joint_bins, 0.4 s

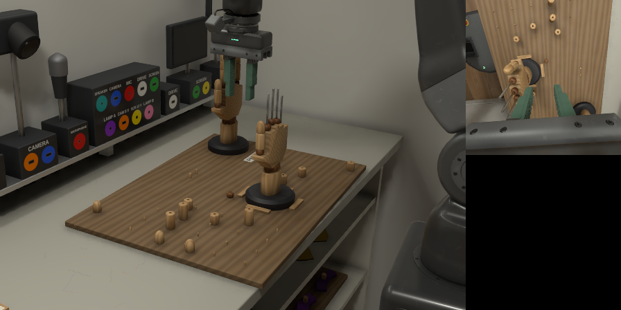R joints 9 29 82 0 69 86, 527 -141 242, 0 0 -100, 100 -9 0, 34. Torso joints 480. Base. Camera 55 940 585, 38 -85 -38, -91 -42 3

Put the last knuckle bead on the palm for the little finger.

127 131 129 128 125 187 78 128 128 128 128
